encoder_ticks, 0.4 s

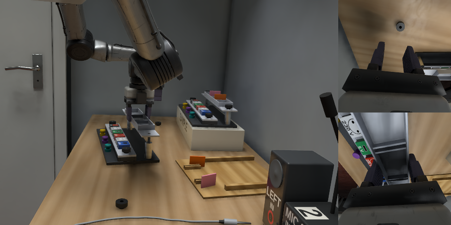R joints 32 -14 -86 72 31 -88 -2, 279 207 102, 0 0 -100, 100 -5 0, 54. L joints 8 42 -11 86 43 -88 -9, 432 473 125, 0 0 -100, -25 -97 0, 41. Torso joints 552. Camera -14 -864 362, 35 91 -21, 94 -34 6
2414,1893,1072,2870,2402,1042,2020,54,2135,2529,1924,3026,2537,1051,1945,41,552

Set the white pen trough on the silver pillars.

2410,1890,1071,2850,2398,1057,2018,44,2136,2529,1924,3026,2537,1051,1944,41,552
